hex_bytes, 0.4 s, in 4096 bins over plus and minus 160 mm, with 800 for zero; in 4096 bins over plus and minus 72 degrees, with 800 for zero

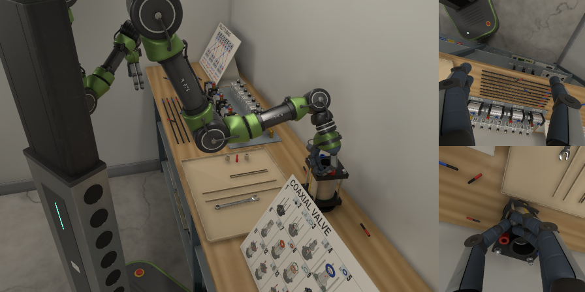R 340 736 974, -1 100 1, -62 -2 79, 0, tips 0 -10 146, 12 7 146, -12 7 144. L -362 645 1493, 0 100 0, -44 0 90, 126, tips 0 75 145, 12 -74 147, -12 -74 147. Base. Camera 1780, 0 55 83, 100 -1 0

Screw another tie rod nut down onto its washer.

7E880B78B80180255CFFE8008297E380082D8098008008007F67F97FF800800800000800800800800800800800800800800800800
